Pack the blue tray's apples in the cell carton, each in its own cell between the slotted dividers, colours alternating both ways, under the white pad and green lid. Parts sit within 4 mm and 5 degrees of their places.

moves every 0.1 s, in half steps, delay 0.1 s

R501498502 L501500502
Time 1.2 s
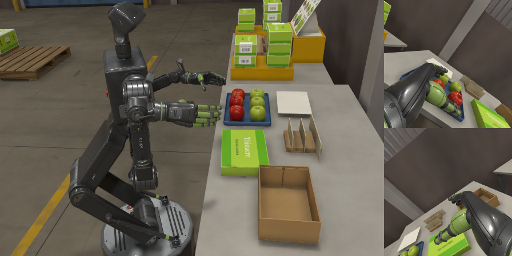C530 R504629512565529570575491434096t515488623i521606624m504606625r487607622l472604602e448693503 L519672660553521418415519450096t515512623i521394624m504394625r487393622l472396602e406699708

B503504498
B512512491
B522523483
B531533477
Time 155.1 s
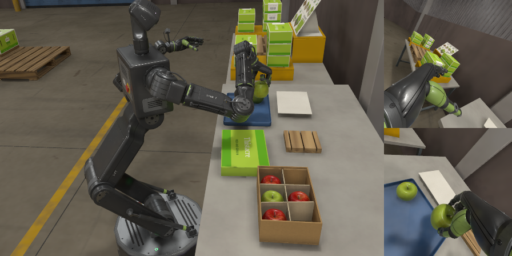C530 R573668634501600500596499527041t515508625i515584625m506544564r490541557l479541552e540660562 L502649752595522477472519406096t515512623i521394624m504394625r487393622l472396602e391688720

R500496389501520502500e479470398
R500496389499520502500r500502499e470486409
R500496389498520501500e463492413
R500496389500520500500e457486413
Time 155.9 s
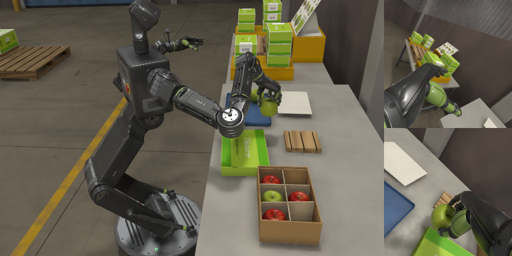C530 R573667585501600500600499497042t515508624i515584625m506545563r490543556l478542551e524650520 L502649752595522477472519406096t515512623i521394624m504394625r487393622l472396602e391688720

R500494391500520500500
R500494391500520500500
R500494391500520500500
R500494391500520500500
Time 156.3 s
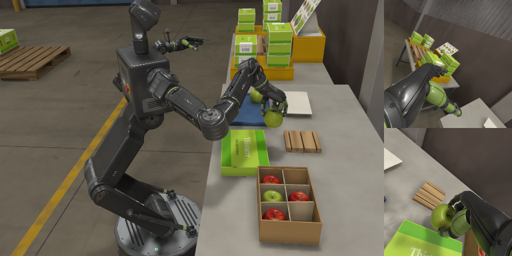C530 R574667560500600500598500482042t515508624i515584625m506545563r490543556l478542551e508640504 L502649752595522477472519406096t515512623i521394624m504394625r487393622l472396602e391688720

R500496391498520501500
R499496394498520501500e430440475
R501494393500520500500e437450484
R501494393500520500500e445458490
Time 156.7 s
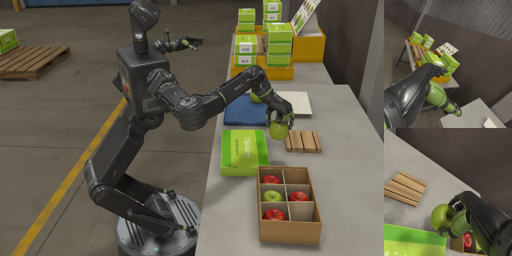C530 R574666536500600499594500467042t515508624i515584625m506545563r490543556l478542551e491625496 L502648752595521477473519406096t515512623i521394624m504394625r487393622l472396602e391688720

R500496391500520500500e454468493
R501494393499518498500
R501496393498520499500
R501496393498520501500
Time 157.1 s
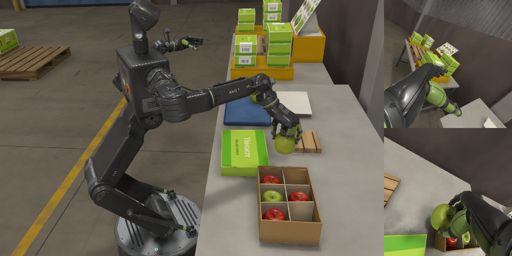C530 R574666511500600500588500453042t515508624i515584625m506545563r490543556l478542551e481618494 L502648752595521477473519406096t515512623i521394624m504394625r487393622l472396602e391688720

R501494393500520500500
R501494393500520500500
R501494393498520501500
R501496393498520501500
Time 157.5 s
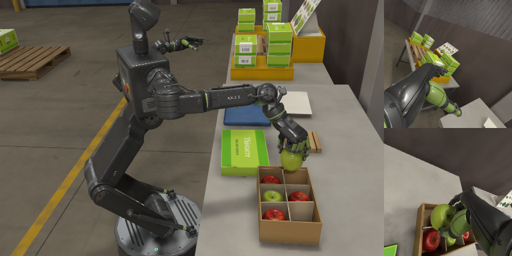C530 R574665487500600500580500440042t515508624i515584625m506545563r490543556l478542551e478616494 L502648752595522477473519406096t515512623i521394624m504394625r487393622l472396602e391688719

R501496393499520498500
R502496395499520498500
R502496395498520501500
R501498401498518501500
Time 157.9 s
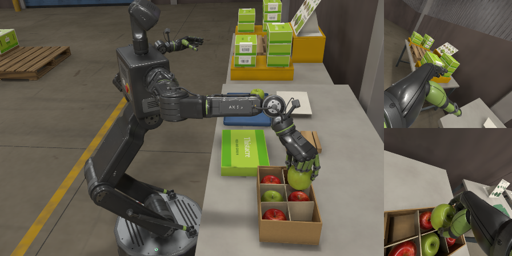C530 R574665462500600501570500428042t515508624i515584625m506545563r490543556l478542551e482618494 L502648752595522477473519406096t515512623i521394624m504394625r487393622l472396602e391688719

R502510432498512501500
R502522466498508499500
R501520489
R499512498
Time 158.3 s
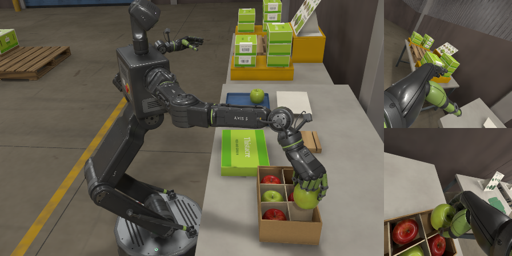C530 R574668446500600500562500422042t515508624i515584625m506545563r490543556l478542551e489624495 L502648751595522477473519406096t515512623i521394624m504394625r487393622l472396602e391688719

R499504502
R499502504
hold
hold
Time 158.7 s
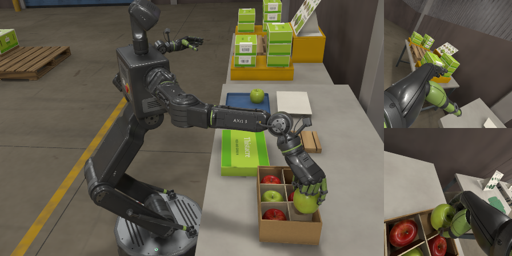C530 R574670446500600500562499421042t515508624i515584625m506545563r490543556l478542551e488624495 L502648752595522477473519406096t515512623i521394624m504394625r487393622l472396602e391688719

hold
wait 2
R500494506
R500494508
hold
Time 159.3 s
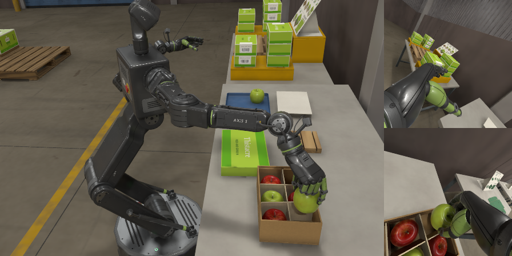C530 R574670446500600499562499422042t515508624i515584625m506545563r490543556l478542551e488623495 L502648752595522477473519406096t515512623i521394624m504394625r487393622l472396602e391688719

hold
hold
R499510502502500501500
R498524501
R498532501
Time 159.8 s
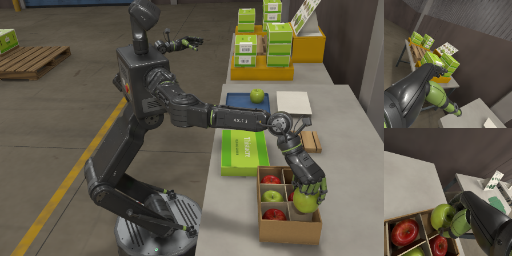C530 R574671446500600500562500422042t515508624i515584625m506545563r490543556l478542551e488624495 L502648752595522477473519406096t515512623i521394624m504394625r487393622l472396602e391688719

R499534502
R499536502
R499538502
R499540502
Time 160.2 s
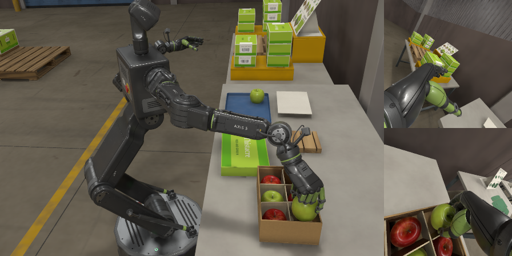C530 R574679446500600501562501422042t515508624i515584625m506545563r490543556l478542551e489624495 L502648752595522477473519406096t515512623i521394624m504394625r487393622l472396602e391688719

R501540502
R501538504
R501534502
R501528502
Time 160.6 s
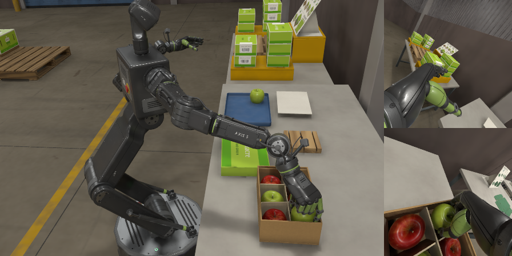C530 R574689446500600501562501422042t515508624i514584625m506545563r490543556l478542551e490626495 L502648752595522477473519406096t515512623i521394624m504394625r487393622l472396602e391688719

R501520502
hold
Rt499518499
hold
